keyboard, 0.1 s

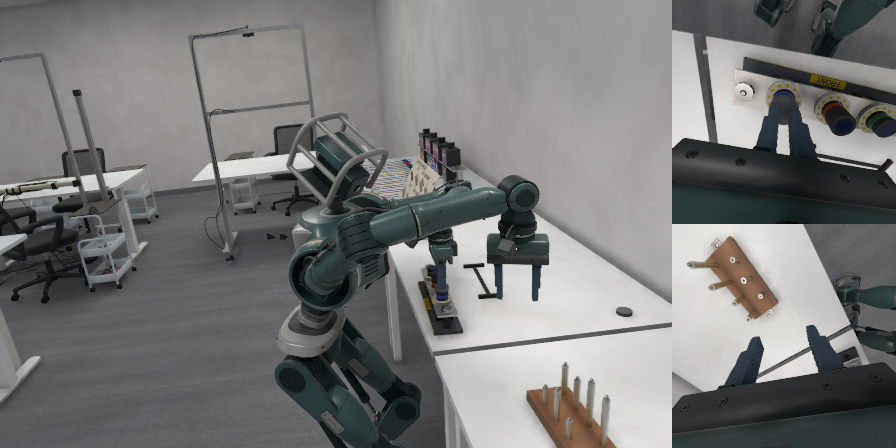R 314 479 873, 1 100 1, -95 1 32, 55. L 232 618 1239, 0 100 1, 2 -1 100, 14. Base. Camera 747, -3 32 95, 99 11 0

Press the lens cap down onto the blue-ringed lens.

L> f1
